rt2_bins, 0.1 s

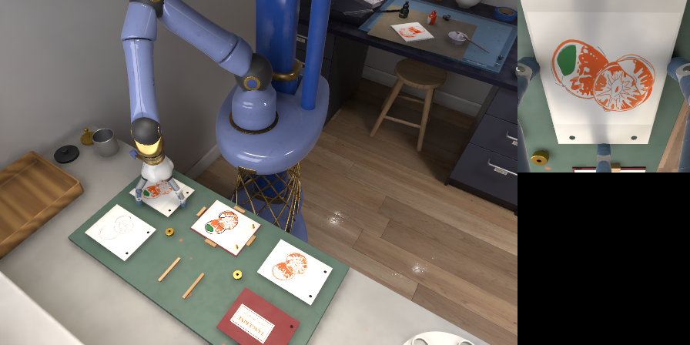R 364 -182 33, 0 0 -100, -71 70 1, 137, tips 0 -77 147, 66 38 147, -66 38 147. Base. Camera 965 325 949, -63 -21 -75, -33 95 0

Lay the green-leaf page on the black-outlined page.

0 130 135 135 128 128 128 36 128 128 128 128 128 128 128 128 128 128 128 128
